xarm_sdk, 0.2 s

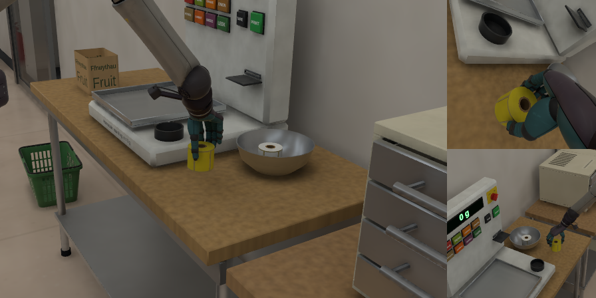R 365 -467 960, 0 0 -100, 100 2 0, 62, tips 16 13 124, 20 90 127, 3 89 126, -12 86 121, -28 89 109. Camera -848 -797 1474, 90 20 -38, 23 -97 2
arm.set_servo_cartesian([365.4, -466.5, 960.4, 180.0, 0.2, 91.2])
arm.set_gripper_position(546)
arm.move_thumb(16.3, 13.1, 124.4)
arm.move_index(20.4, 90.4, 127.4)
arm.move_middle(3.4, 89.2, 125.5)
arm.move_ring(-12.3, 86.4, 121.4)
arm.move_little(-27.6, 89.2, 109.2)

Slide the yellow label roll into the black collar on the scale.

arm.set_servo_cartesian([391.4, -444.5, 1018.2, 179.9, 0.0, 93.9])
arm.set_gripper_position(416)
arm.move_thumb(15.6, 37.9, 119.6)
arm.move_index(20.9, 83.8, 128.5)
arm.move_middle(4.3, 71.5, 122.5)
arm.move_ring(-12.4, 86.2, 121.4)
arm.move_little(-27.5, 89.3, 109.4)
